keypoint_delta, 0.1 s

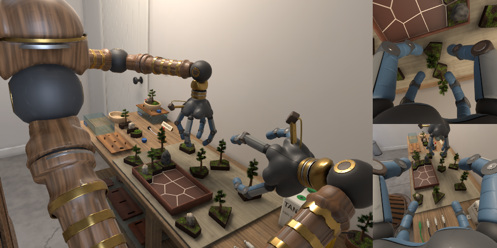R 201 354 655, -34 34 88, 74 67 3, 132, tips 0 -76 179, 75 0 179, 0 76 179, -75 0 179. L 62 503 1072, -2 100 -1, -90 -2 43, 76, tips 0 48 179, 47 0 179, 0 -48 179, -48 0 178. Base. Camera 690, 2 38 93, 100 -6 0

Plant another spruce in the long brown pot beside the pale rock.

R500500500497497500504503500t500500500i500500500m500501500r500500500 L525501504505501507508498494t500499500i500500500m500499500r500500500 B500500500
